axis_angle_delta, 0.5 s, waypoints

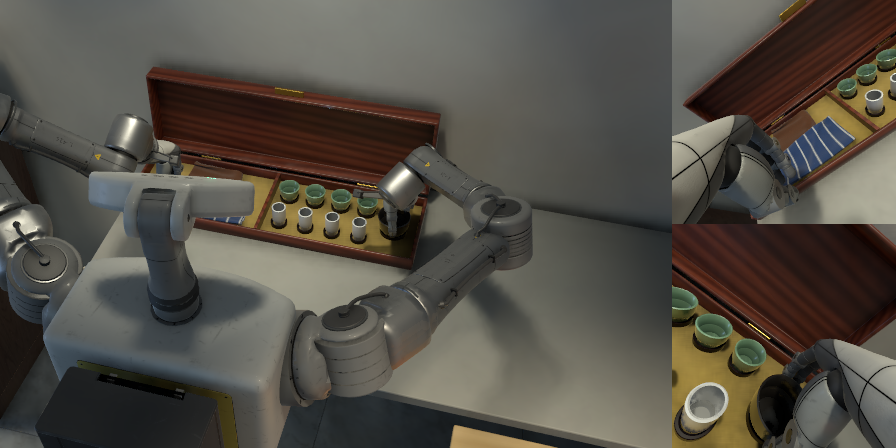R 756 -193 48, 0 0 -100, 100 1 0, 65, tips 12 10 134, 26 92 136, 7 92 135, -11 47 61. L 610 285 163, -9 0 -100, -100 -1 9, 9, tips 17 -38 135, 24 -63 135, 6 -63 136, -11 -64 132. Base. Camera -555 -356 1382, 68 16 -72, 24 -97 2

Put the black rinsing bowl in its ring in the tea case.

right position: -0.1 0.0 -0.2; rotation: -0.31 0.89 -0.34 0.1; gripper: 6.9; thumb: 0.0 -0.2 0.0; index: 0.0 0.2 0.0; middle: 0.0 0.2 0.0; ring: 0.0 0.0 0.0
left position: 1.8 -2.8 3.0; rotation: -0.88 -0.46 -0.12 0.2; gripper: 2.9; thumb: -0.2 1.0 0.0; index: 0.0 -1.0 0.1; middle: 0.0 -1.0 0.0; ring: 0.0 -1.0 0.0
base: 0.0 -0.1 0.0
